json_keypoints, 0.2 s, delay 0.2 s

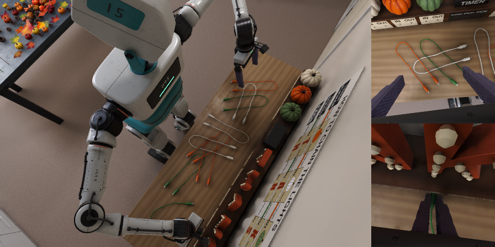R 525 -410 39, 26 -1 -96, -5 -100 0, 12. L 368 309 218, 26 0 -97, 0 -100 0, 128. Base. Camera 482 -269 1123, -24 23 -94, 84 53 -9
{"right": {"points": [493.6, -408.0, 154.3, 525.9, -393.9, 38.6, 524.2, -425.5, 38.5]}, "left": {"points": [336.5, 309.7, 333.9, 367.3, 235.5, 218.1, 367.9, 383.5, 217.9]}, "base": [0.0, 0.0, 0.000]}

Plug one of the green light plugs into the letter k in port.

{"right": {"points": [493.5, -407.0, 154.6, 525.3, -386.1, 38.5, 522.8, -431.7, 38.6]}, "left": {"points": [336.6, 309.6, 333.9, 367.4, 235.4, 218.1, 368.0, 383.4, 217.9]}, "base": [-0.3, 0.0, -0.001]}
